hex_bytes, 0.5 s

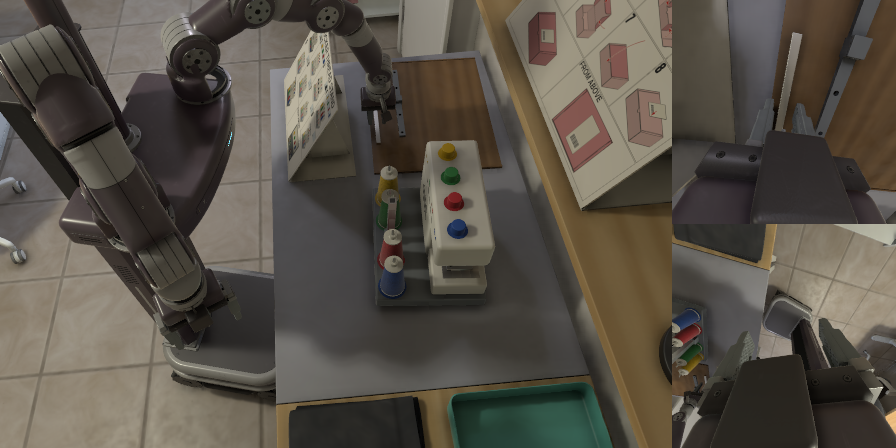R -259 853 368, 0 100 0, -87 0 -49, 94. L 64 1186 1155, -1 99 17, 100 0 3, 29. Base. Camera 1226, -4 83 55, 100 5 0

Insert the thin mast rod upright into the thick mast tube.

8008008008008008000007E67FB89E800800800B00800800800
